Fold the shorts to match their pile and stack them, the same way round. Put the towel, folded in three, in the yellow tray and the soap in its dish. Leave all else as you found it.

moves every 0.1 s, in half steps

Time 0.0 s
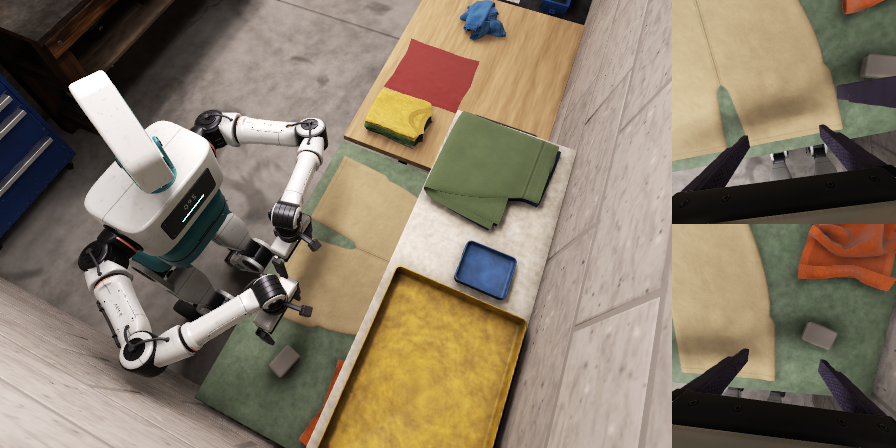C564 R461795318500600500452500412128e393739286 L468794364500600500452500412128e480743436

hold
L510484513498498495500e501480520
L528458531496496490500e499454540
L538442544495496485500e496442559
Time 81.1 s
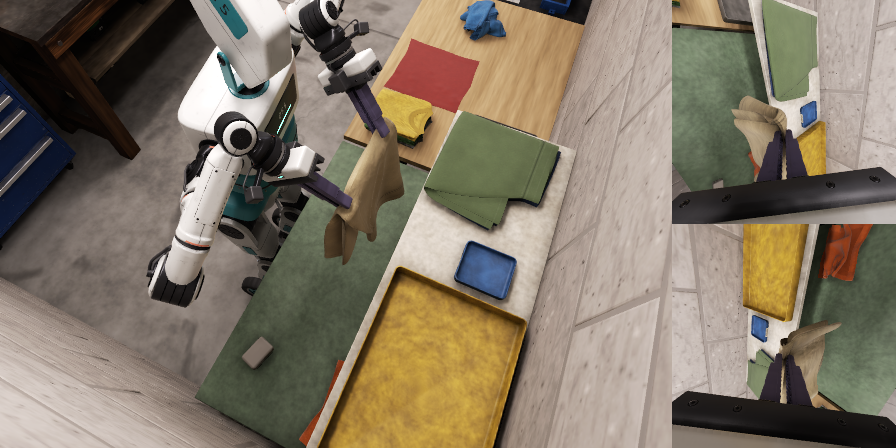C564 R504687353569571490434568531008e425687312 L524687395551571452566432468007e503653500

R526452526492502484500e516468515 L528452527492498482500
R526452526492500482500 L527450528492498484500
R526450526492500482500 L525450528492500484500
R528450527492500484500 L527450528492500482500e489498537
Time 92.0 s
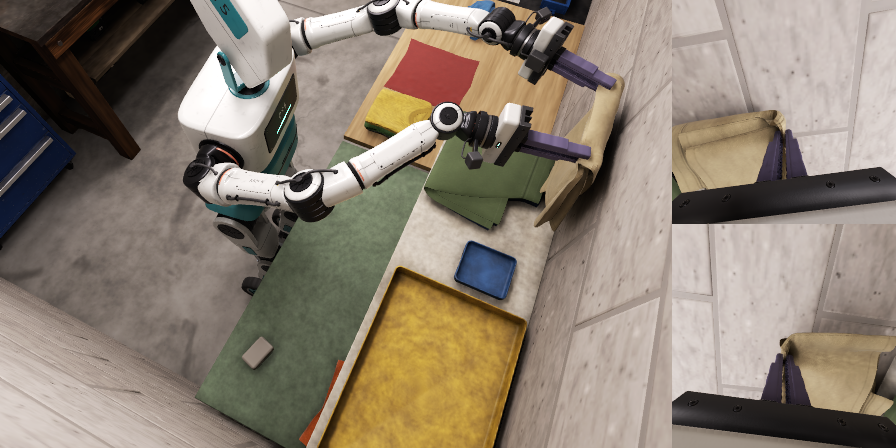C564 R616665364596503472497600502006e485684354 L639665405576503435503400499007e531688492

hold
hold
hold
hold
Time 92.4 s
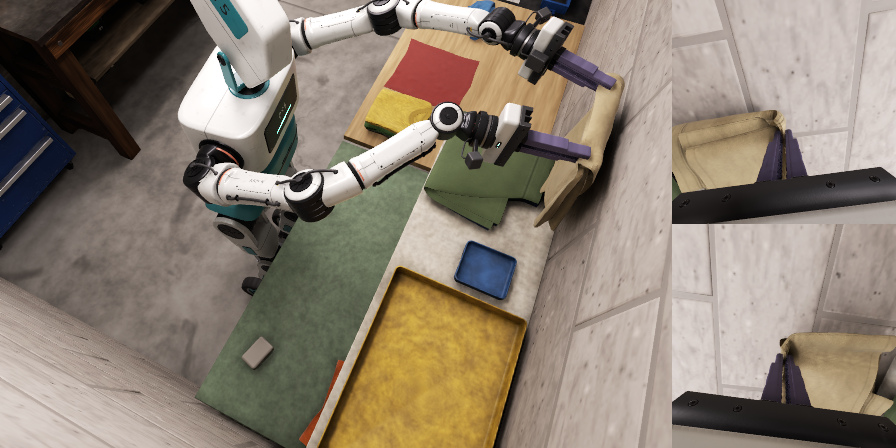C564 R616665364596503472497600502006e485684354 L639665405576503435503400499007e531688492

hold
hold
hold
hold
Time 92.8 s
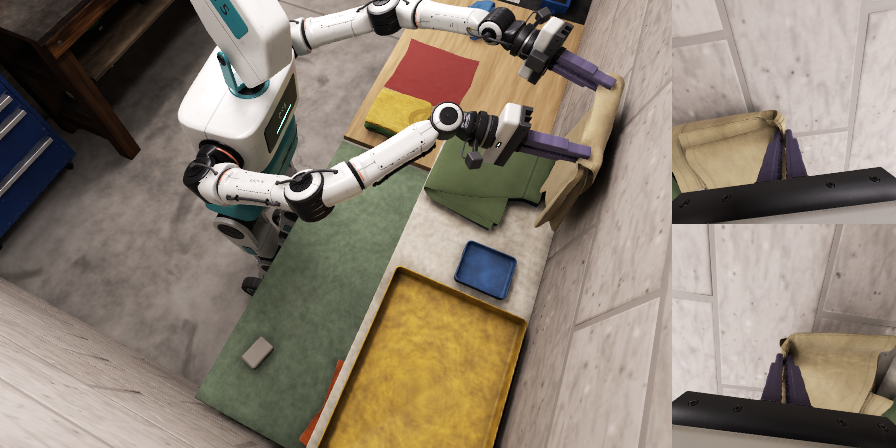C564 R616665364596503472497600502006e485684354 L639665405576503435503400499007e531688492

hold
hold
hold
R496512498499502502500 L497512501500500500500
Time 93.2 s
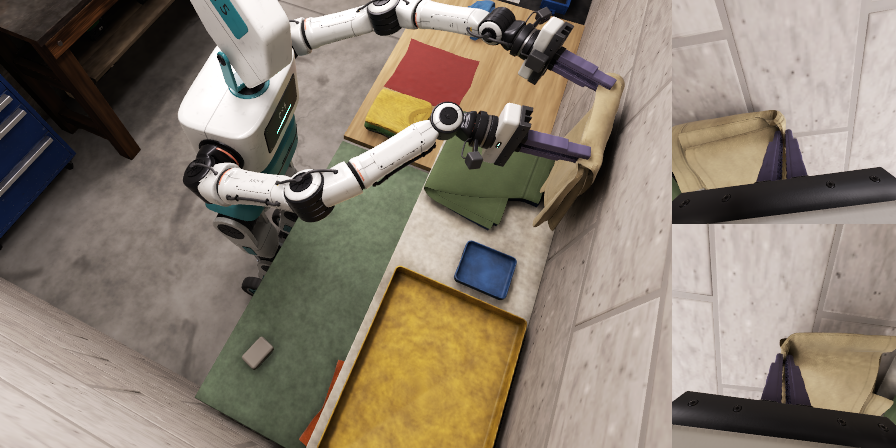C564 R616665364596503472497600502006e485684354 L639665405576503435503400499007e531688492

R494524500 L495524502501500503500
R493530501e494502487 L495530502
R493530501499500502500 L493528501501502503500
R491528501501502503500 L490530503e499494523
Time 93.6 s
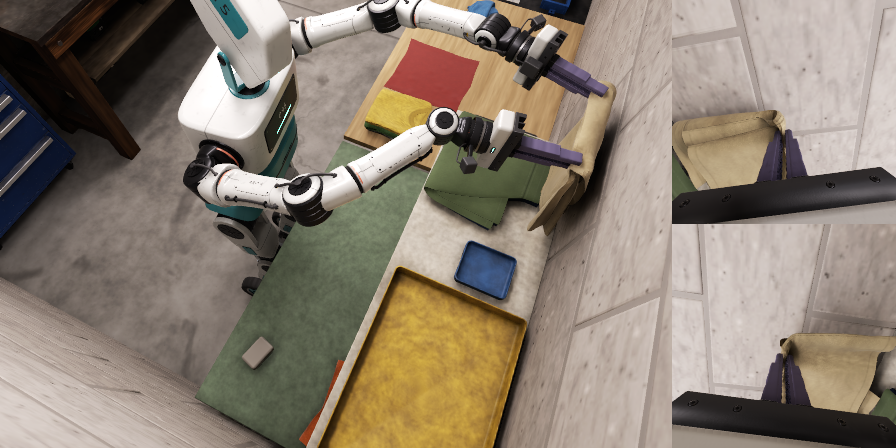C564 R615671364596505471496600502006e484684351 L637671405576505435505400498007e531689496

R490528503 L489528506e496488526
R489528506501500503500 L489528506501500503500e497494523
R487528506 L489526506
R488526504501500503500 L489526506501500503500
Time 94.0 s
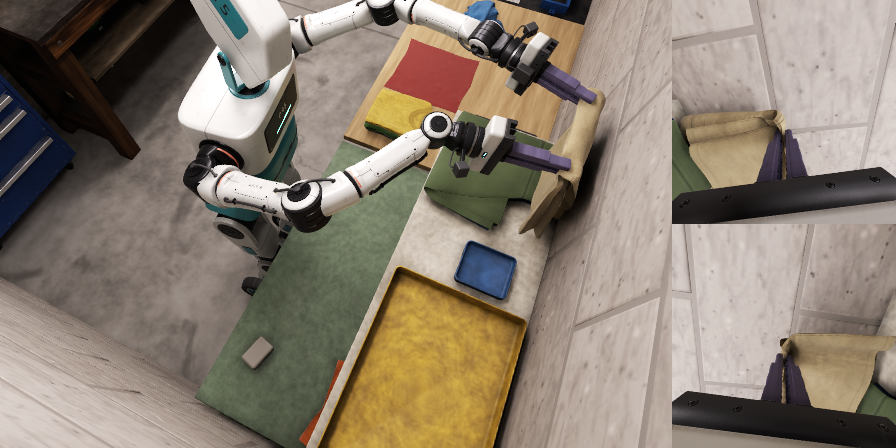C564 R612678365595507471494600503006e483686348 L635678406575507435506400497007e531687502

R490528504 L489528506
R489528506501500503500 L489528506501500503500
R489528506 L489528506
R488528504501500503500 L489528506501500503500
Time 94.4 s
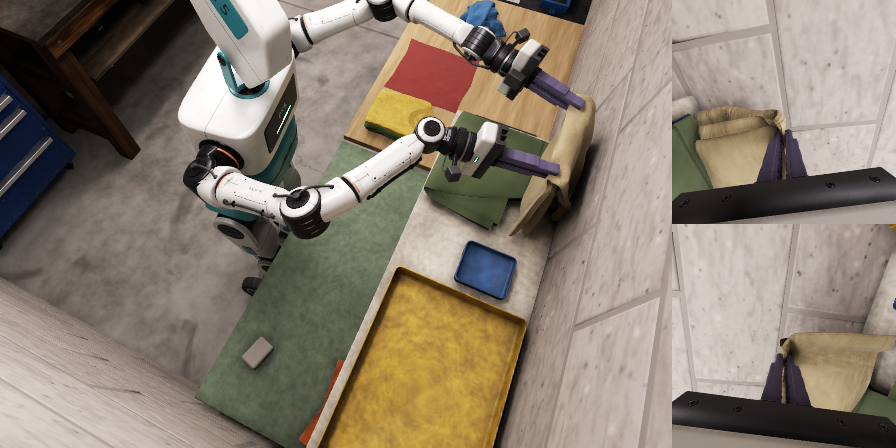C564 R610684366595509471492600504006e483688346 L632684408575508435508400496007e531688506

R487528506501502503500 L489528506503498503500
R484524508503502503500 L484526508503500503500
R477520508502500505500 L478522513503500503500
R474518511502500505500 L475518514502500505500
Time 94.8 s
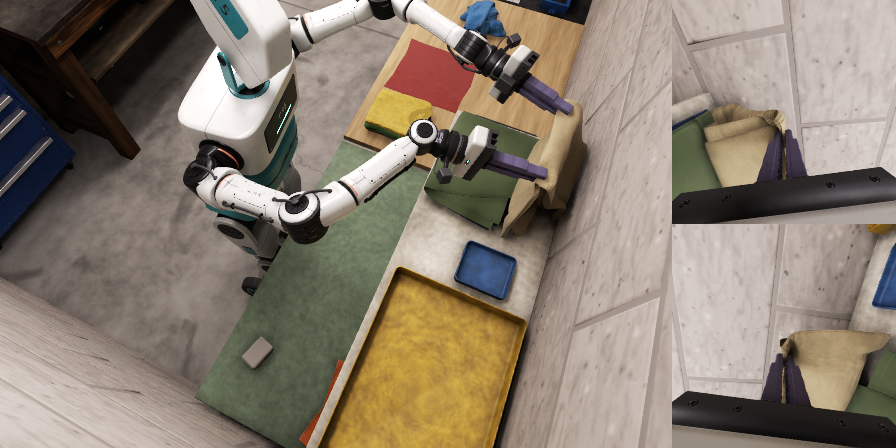C564 R606690368595512471489599505006e482689343 L629690410575512435511401494007e531690511

R474518511503500503500 L474518511502500505500
R476520512502500505500 L476518512502500505500
R476520512502500505500 L475520514502500505500
R474518511502502505500 L475520514505500504500
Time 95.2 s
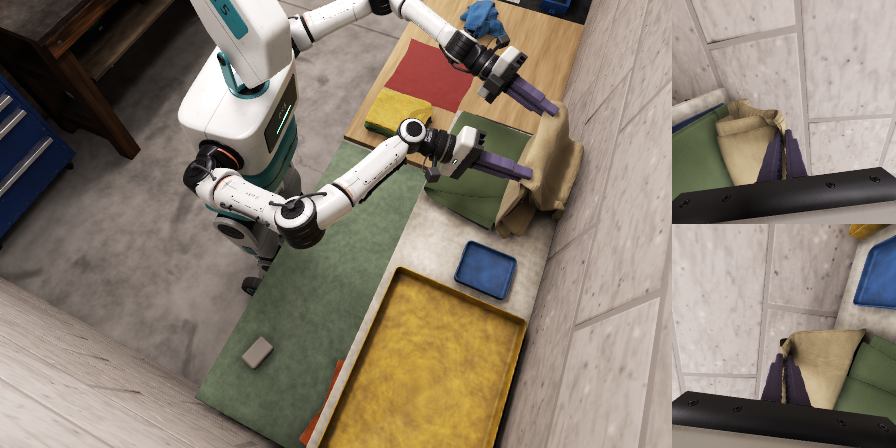C564 R601694371595516472486599507006e480689341 L623694412575516435515401493007e530691517

R474520511504502506500 L476520512504500506500
R474520511504500506500 L476520512502500505500
R476520512502500505500 L474520511502500505500
R476520512502500505500 L475520514502500505500
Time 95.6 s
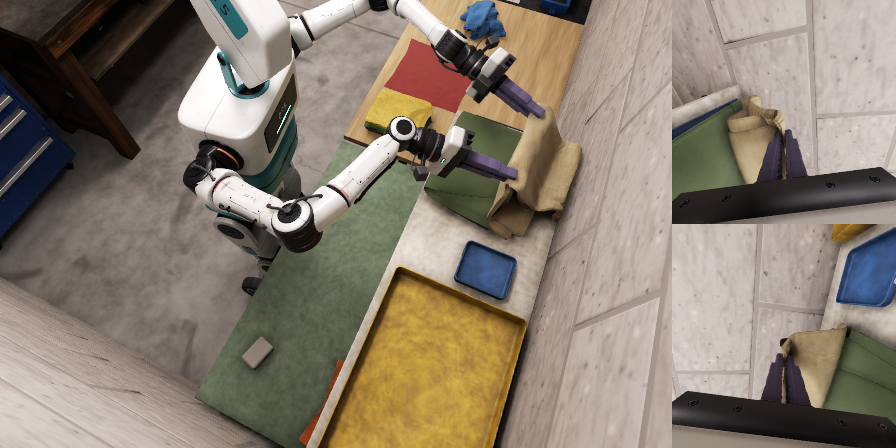C564 R595698373594520472482598510006e479689339 L618699415574520436519402490007e529692522

R474520511502502505500 L475518514502500505500
R474518511502500505500 L476520512504500506500e491494518
R477516510502500505500 L477518510e491492516
R485510505 L486512507503500503500e495498511
